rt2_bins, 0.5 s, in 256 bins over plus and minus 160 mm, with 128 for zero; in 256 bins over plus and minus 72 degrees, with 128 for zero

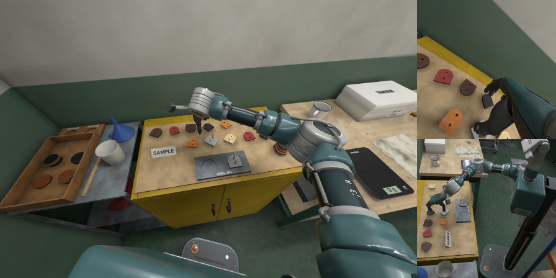R 567 147 101, 0 0 -100, 97 26 -1, 71, tips 15 4 125, 24 89 126, 7 90 125, -10 40 66, -21 39 60. Base. Head 12 51. Camera 129 14 558, 62 13 -78, 20 -98 0

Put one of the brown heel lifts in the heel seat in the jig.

0 155 170 117 128 128 126 67 128 128 128 128 128 128 128 128 128 128 128 128 128 128 128 128 128 128 128 128
